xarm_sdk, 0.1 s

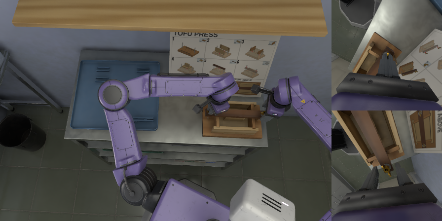R 531 -53 131, 0 0 -100, 98 19 0, 48. L 445 139 140, 0 0 -100, 66 75 0, 3. Base. Camera 64 145 1048, 31 16 -94, 45 -90 -1
right.set_servo_cartesian([530.6, -53.4, 131.1, 179.9, 0.2, 100.7])
right.set_gripper_position(435)
left.set_servo_cartesian([445.4, 139.0, 139.7, 179.8, 0.1, 138.6])
left.set_gripper_position(27)
base.move(0.0, 0.0, 0.0)

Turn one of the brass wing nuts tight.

right.set_servo_cartesian([530.7, -53.2, 131.2, 179.9, 0.2, 100.7])
right.set_gripper_position(74)
left.set_servo_cartesian([445.6, 139.0, 137.5, 179.8, 0.0, 138.6])
left.set_gripper_position(0)
